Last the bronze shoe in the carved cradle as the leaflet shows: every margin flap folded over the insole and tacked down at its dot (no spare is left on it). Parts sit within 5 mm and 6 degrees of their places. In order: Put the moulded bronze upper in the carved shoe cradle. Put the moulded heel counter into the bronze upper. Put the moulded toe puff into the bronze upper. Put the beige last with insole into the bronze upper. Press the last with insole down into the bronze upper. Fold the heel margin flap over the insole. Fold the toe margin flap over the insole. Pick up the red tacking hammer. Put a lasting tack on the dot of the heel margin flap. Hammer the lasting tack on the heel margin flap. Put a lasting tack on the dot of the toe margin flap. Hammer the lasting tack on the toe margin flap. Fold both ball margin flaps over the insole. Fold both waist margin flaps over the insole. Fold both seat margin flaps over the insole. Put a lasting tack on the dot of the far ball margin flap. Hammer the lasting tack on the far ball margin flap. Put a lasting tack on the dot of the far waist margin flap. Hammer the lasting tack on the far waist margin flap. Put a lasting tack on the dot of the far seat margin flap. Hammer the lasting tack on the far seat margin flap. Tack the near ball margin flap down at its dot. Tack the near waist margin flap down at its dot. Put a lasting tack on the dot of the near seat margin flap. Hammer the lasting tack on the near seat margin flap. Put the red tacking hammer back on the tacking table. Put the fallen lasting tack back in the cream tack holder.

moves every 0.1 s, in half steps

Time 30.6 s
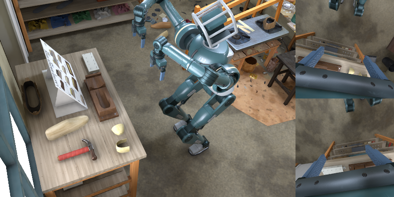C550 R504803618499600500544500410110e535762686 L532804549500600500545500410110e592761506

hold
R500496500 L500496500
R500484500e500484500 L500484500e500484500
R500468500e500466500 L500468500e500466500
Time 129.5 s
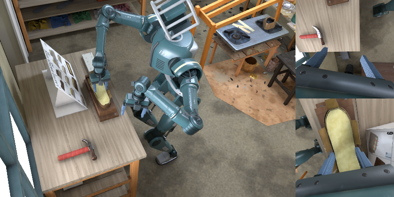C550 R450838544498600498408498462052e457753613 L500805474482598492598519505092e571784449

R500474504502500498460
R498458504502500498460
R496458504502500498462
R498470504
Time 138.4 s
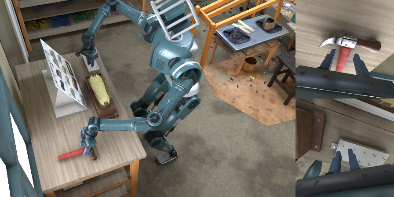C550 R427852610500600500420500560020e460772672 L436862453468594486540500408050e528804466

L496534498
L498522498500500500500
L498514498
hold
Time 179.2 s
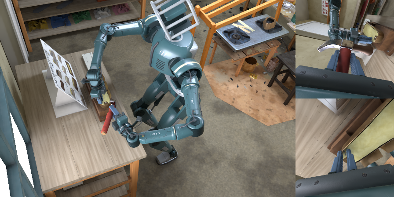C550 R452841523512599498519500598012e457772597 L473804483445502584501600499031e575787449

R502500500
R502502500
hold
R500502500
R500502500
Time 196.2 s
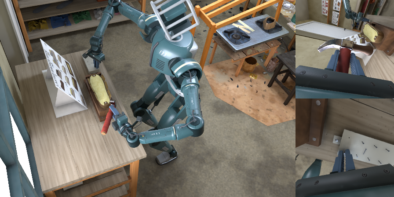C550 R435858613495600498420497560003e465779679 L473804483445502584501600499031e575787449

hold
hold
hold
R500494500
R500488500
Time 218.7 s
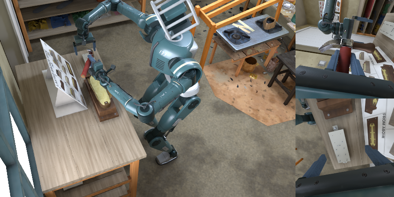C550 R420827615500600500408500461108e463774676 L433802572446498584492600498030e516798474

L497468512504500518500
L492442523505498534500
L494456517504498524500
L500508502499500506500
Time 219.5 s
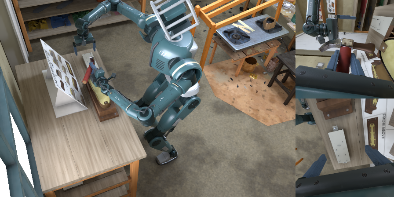C550 R420828614500600500408500461108e463774676 L433811573446495584481598494030e518809476

L488324517519502512500
L497478506502500496500
L505660487482498482500e514538499
L514740481470500477500e518556502
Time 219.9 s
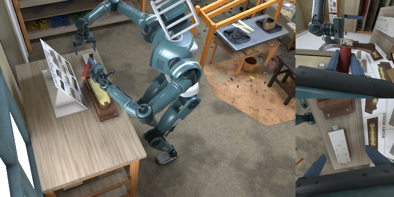C550 R420828615500600500408500461108e463774676 L433819573446503584487599488030e516804476

L506546495496502496500e506514499
L485316514523500514500e484456500
L479328516519500506500
L489476507501500490500
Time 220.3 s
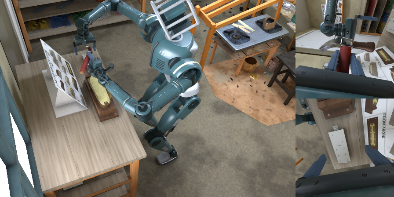C550 R420827615500600500408500461108e463774676 L431800575446494584485599497030e514801477

L505658487478498478500
L522738480467500475500
L505544493496500496500
L481336512519498512500
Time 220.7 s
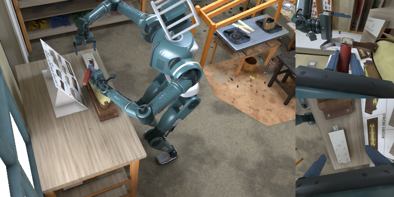C550 R420827614500600500408500461108e463774676 L432818573445503584493599492031e516806477

L477328516517500510500
L498458504500502496500
L515644484478500482500
L524732478468500479500
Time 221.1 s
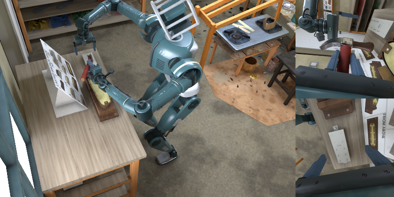C550 R420827615500600500408500461108e463774676 L432824573446511583498599486031e514798477

L506544495496500496500e506520499
L481342512519498512500e490460499
R498504502500500500500 L478328518517500514500e482444502
L499454508500502502500e492472501
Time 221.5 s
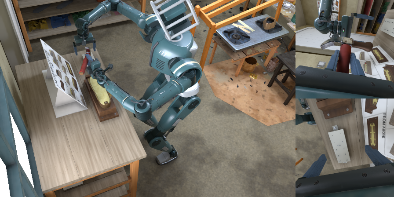C550 R420828615500600500408500461108e463774676 L430803575446499584491600495031e513797477

L515642488479500486500
L524730480468500479500
L508546495496500496500
R500500500 L487350511517500508500
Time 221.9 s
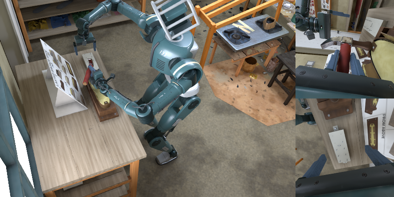C550 R420827614500600500408500461108e463774676 L431820572445506583496599490031e516804477

L495330507519502514500
L525428485511502509500
L522494478
L507500491502500502500
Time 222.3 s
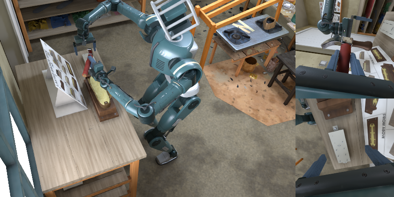C550 R420827614500600500408500461108e463775676 L434803571446496584490599498030e517799474

hold
L500498500
R502496498500502500460
R503482494500506500460 L503496492502500498500
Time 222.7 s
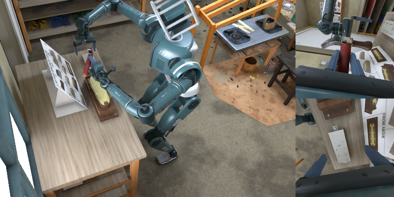C550 R420827614500600500408500462101e463774676 L434803571446496584490599498030e517800473

R507460487500512500460 L509494487502500496500
R510432479500520500460 L513494485499500494500
R513412471500528498460 L513494487499500494500
R517404468498532498468 L507496491
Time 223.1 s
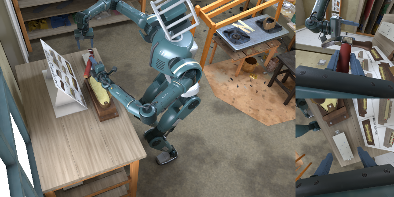C550 R422811609501600499402501478065e461770673 L436802568445499584494600498030e519796470

R517402466498532498500e495454472
R515402466500532498500e497450468
R517404466500530500500e496452464
R520420458498526500500
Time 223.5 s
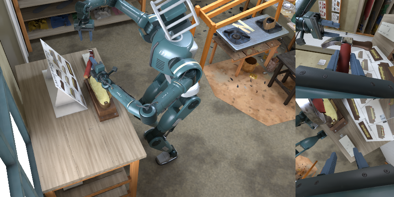C550 R426789601501600498400501502046e460760666 L436802568446499584494600498030e520796470

R525440445498520498500e498454456
R531470429500512498500e499456450
R536494416e494468444
R533512424
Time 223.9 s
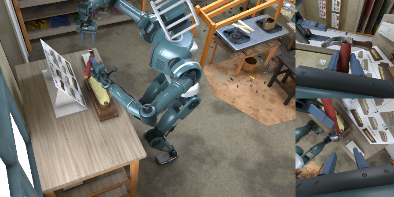C550 R433784585502600497400502510046e460751655 L436802568446498584494600498030e520796470

R525522443
R515528468
R507524489
R502514498
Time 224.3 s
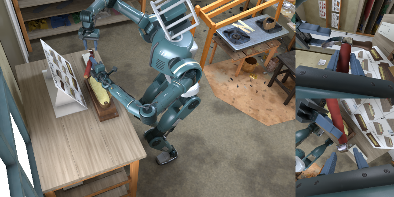C550 R436789579502600497400502509046e458751650 L436802568446499584494600498030e520796470

hold
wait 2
R500500502
R500502502
R500510500
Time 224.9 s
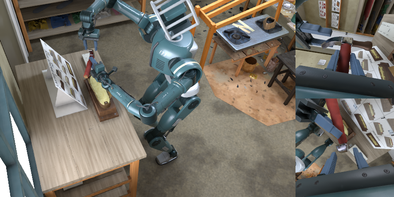C550 R436790579502600497400502509046e458752650 L436802568446499584494600498030e520796470

R502518500
R504532502502500500500
R506544501
R504546502
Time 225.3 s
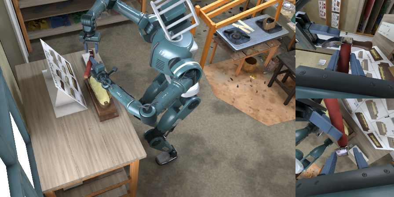C550 R437796579502600498400502509046e457754651 L436802568446499584494600498030e520796470

R502540502
R502528500
R502516500
hold
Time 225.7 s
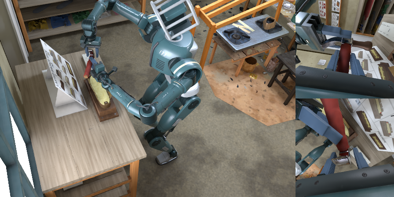C550 R437803579502600498400502509046e456757652 L436802568446499584494600498030e520796470

R500502500
R500500500500502500460
R500500500500502500460
R500498500500500500460
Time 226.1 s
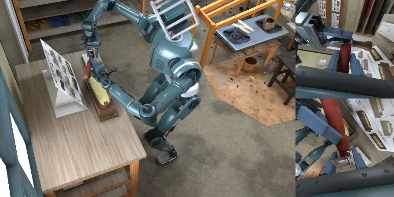C550 R437803579502600498401502510036e456757652 L436802568446499584494600498030e520796470

R500498500500500500464
hold
hold
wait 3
L500498500500498500500
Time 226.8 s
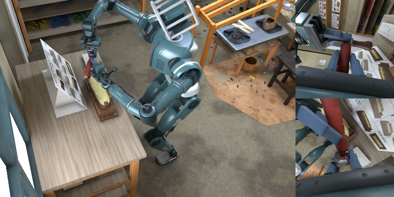C550 R437803580502600498401502510025e456757652 L436802568446498584494600498030e520796470

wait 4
R502500500
hold
hold
L498500500500498500510
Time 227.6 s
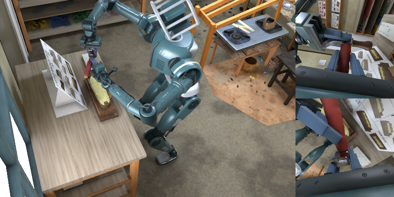C550 R437803579502600498401502510025e456757652 L436802568446499584494600498030e520796470

L498500500500498500509
hold
hold
hold
hold
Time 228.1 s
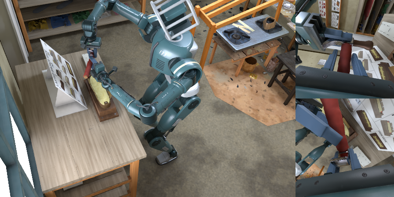C550 R437804579502600498401502510025e456757652 L436802568445499584494600498039e520796470

hold
L500500504500498498500
L499502508500496496500
L497502512499494494500
L497502514501492492500
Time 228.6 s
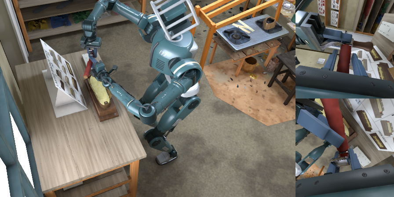C550 R437804579502600498401502510025e456757652 L436802569443500582497600497039e519796471

L497502514501492494500
L497502512499492494500
L497502512499492494500
L499502512499494494500
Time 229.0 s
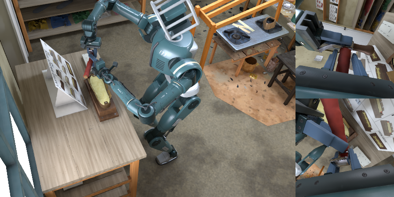C550 R437803579502600498401502510025e456757652 L435803572438503578502600497039e518799473

hold
hold
hold
L500500500500500500461
hold
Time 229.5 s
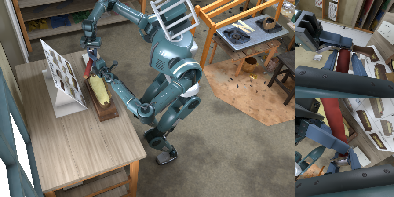C550 R437803579502600498401502510025e456757652 L435803573437504578503600497039e517799473

hold
hold
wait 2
L500500500500500500510
L500500500500500500505
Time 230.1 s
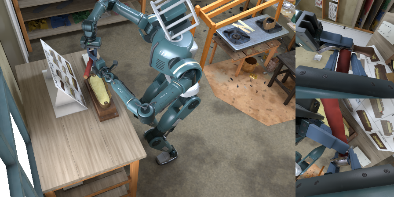C550 R437804580502600499401502510025e456757652 L435803573437504578503600497037e517799473

hold
hold
L500498498
L502496496500498502500
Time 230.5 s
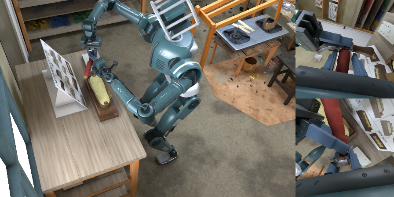C550 R437803579502600498401502510025e456757652 L435803573437504578503600497041e517799473

L501496494500498502460
hold
hold
R500498500
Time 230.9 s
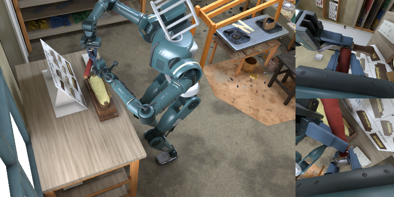C550 R437803579502600498401502510025e456757652 L435802572436504577503600497031e518800473

hold
hold
R500498500500500500521
hold
hold
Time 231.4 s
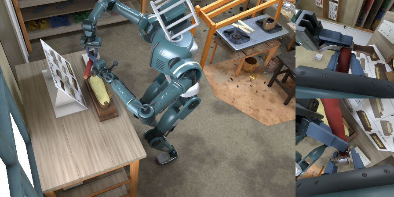C550 R437803579502600498401502510039e456757652 L435803572436504577503600497031e518800473

hold
hold
hold
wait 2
R500492500 L500498500
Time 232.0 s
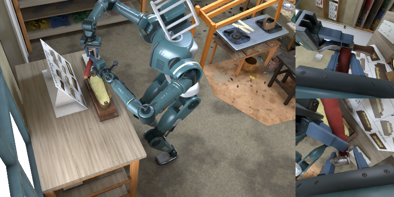C550 R437803579502600498401502510046e456757652 L435803572436504577503600497031e518800473

R500476500
R500452500500500502474e510474495
R500430502
R497426508500508500500
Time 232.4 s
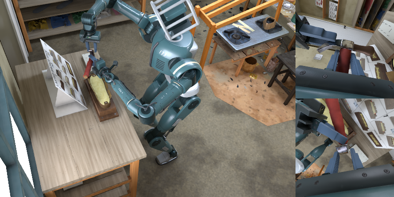C550 R437791580501600498401501511027e458753651 L435802572436504577503600497031e518800473

R490442521500520500500
R481462536502532502500
R477482549502546502500
R475498555502552502500
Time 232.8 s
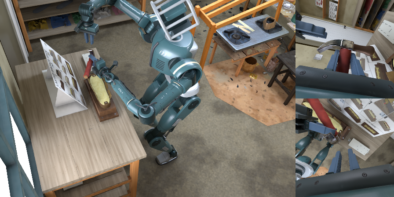C550 R433784589500600499408501539020e460750655 L435802572436504577503600497031e518800473

R477510556502548502500
R481532552502536502500
R484566544502522500500e506526542
R486592538500510500500e502536538
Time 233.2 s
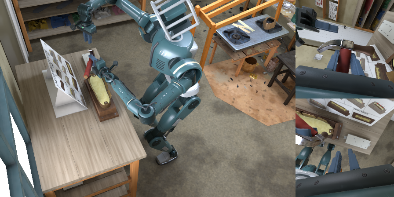C550 R429795599500600500420500560020e462754664 L435802572436504577503600497031e518799473

R487604535e502544540
R487608535
R489608535
R489608535
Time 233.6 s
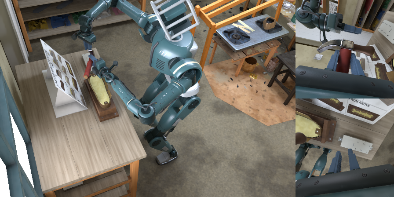C550 R426819607500600500420500560020e462764672 L435803572436504577503600497031e518800473

R487608535
R487608533
R489606533e503532514
R491592531
